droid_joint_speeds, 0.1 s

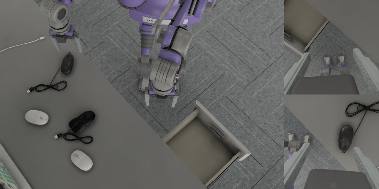R joints 30 2 95 5 81 -30, 352 -390 955, 1 0 -100, -1 -100 0, 80. L joints -17 51 54 -3 81 18, 587 -10 1001, 0 0 -100, 0 -100 0, 80. Torso joints 234. Camera 1010 -36 2021, -41 -4 -91, -7 100 -1

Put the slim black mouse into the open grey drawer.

[0.26, -0.09, 0.49, 0.17, -0.20, -0.15, 0.00, 0.00, 0.06, -0.06, 0.00, 0.00, 0.00, 0.00, 0.000]
